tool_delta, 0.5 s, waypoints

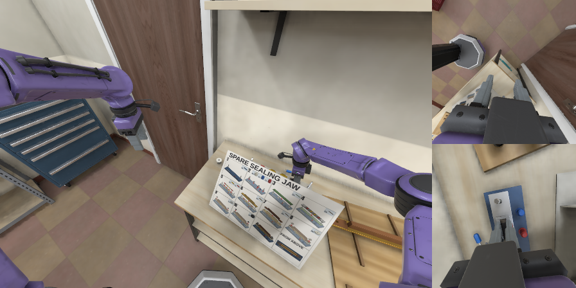R 412 639 403, 21 97 -13, -52 0 -86, 11. L -278 361 391, 0 100 0, -10 0 100, 46. Base. Camera 708, 0 69 72, 100 0 0

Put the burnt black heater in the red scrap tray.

R521506414500500500496 L500500501500500501500 B500500500
